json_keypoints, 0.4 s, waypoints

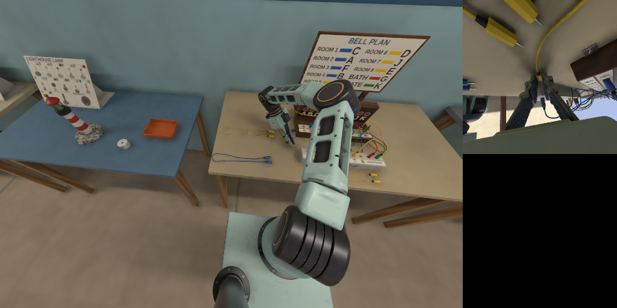R 532 -111 26, -36 -59 -72, 85 -53 0, 13. Base. Camera -10 144 687, 54 7 -84, 13 -99 0
{"arm": {"points": [575.4, -40.4, 112.8, 518.0, -102.1, 25.8, 545.8, -119.3, 25.8]}, "base": [0.0, 0.0, 0.000]}

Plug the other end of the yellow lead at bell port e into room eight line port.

{"arm": {"points": [572.4, -64.7, 233.2, 522.3, -122.7, 140.3, 539.0, -133.7, 140.3]}, "base": [0.0, -0.1, 0.000]}
